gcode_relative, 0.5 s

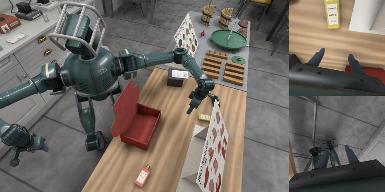R 395 -317 902, -18 2 -98, -19 -98 1, 50. L 373 506 882, -13 -11 -99, 67 -75 0, 75. Base. Camera 889 43 1706, -62 21 -75, 31 95 0

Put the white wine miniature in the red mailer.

T2 G91 G1 X45.0 Y88.1 Z-19.8 A-0.5 B-0.1 C15.5 S75.4
